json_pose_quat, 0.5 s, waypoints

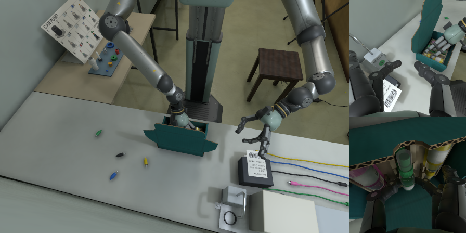R 593 0 36, 47 24 -85, 0 96 27, 23, tips 0 -21 144, 23 79 145, 0 20 146, -23 79 145. L 603 246 204, 53 -68 -51, -83 -54 -15, 28, tips 0 24 145, 23 -103 129, 0 -22 147, -23 -103 129. Base. Camera 939 74 837, -49 -15 -86, -22 97 -4
{"right": {"position": [0.593, 0.000, 0.036], "rotation": [0.237, 0.031, 0.962, 0.133], "gripper": 0.023, "thumb": [0.000, -0.021, 0.144], "index": [0.023, 0.079, 0.145], "middle": [0.000, 0.020, 0.146], "ring": [-0.023, 0.079, 0.145]}, "left": {"position": [0.603, 0.246, 0.204], "rotation": [0.178, 0.744, -0.446, 0.464], "gripper": 0.028, "thumb": [0.000, 0.024, 0.145], "index": [0.023, -0.103, 0.129], "middle": [0.000, -0.022, 0.147], "ring": [-0.023, -0.103, 0.129]}, "base": [0.000, 0.000, 0.000]}

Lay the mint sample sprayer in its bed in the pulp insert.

{"right": {"position": [0.595, 0.001, 0.030], "rotation": [0.237, 0.020, 0.962, 0.137], "gripper": 0.009, "thumb": [0.000, -0.010, 0.141], "middle": [0.000, 0.002, 0.140]}, "left": {"position": [0.603, 0.245, 0.204], "rotation": [0.177, 0.744, -0.447, 0.464], "thumb": [0.000, 0.025, 0.145], "index": [0.023, -0.102, 0.129]}}
